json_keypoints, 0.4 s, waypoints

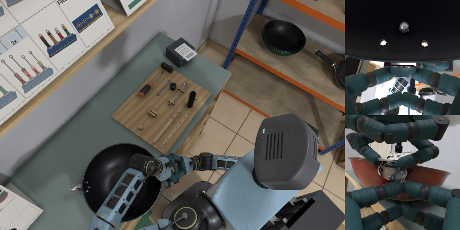R 296 136 49, 31 90 31, 91 -38 16, 0, tips 19 -7 110, 19 8 110, -19 6 110, -19 -7 112. L 260 114 88, -23 -53 -82, 91 -40 0, 20, tips 19 18 109, 19 -18 108, -19 -5 107, -19 5 107. Base. Camera 105 348 1090, 32 -34 -88, -60 -80 9
{"right": {"points": [258.8, 28.8, 11.5, 287.3, 140.2, 47.2, 305.6, 132.7, 50.4], "thumb": [18.6, -6.6, 109.6], "index": [18.6, 8.3, 109.7], "middle": [-18.6, 6.3, 110.4], "ring": [-18.6, -6.6, 112.2]}, "left": {"points": [287.7, 177.6, 185.5, 278.1, 105.9, 87.7, 241.8, 121.9, 87.5], "thumb": [18.6, 18.1, 108.5], "index": [18.6, -17.7, 108.4], "middle": [-18.6, -5.0, 107.4], "ring": [-18.6, 5.0, 107.0]}, "base": [0.0, 0.0, 0.000]}

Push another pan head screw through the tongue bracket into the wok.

{"right": {"points": [262.9, 41.7, 21.0, 291.4, 153.1, 56.7, 309.7, 145.6, 59.9], "thumb": [18.6, -3.0, 107.2], "index": [18.6, 2.2, 105.4], "middle": [-18.6, 3.8, 108.8], "ring": [-18.6, -4.5, 111.2]}, "left": {"points": [287.7, 177.6, 185.5, 271.2, 109.0, 87.7, 248.7, 118.9, 87.6], "thumb": [18.6, 8.1, 101.6], "index": [18.6, -1.7, 96.4], "middle": [-18.6, 6.9, 96.7], "ring": [-18.6, -6.9, 97.3]}, "base": [-0.2, 0.7, 0.000]}
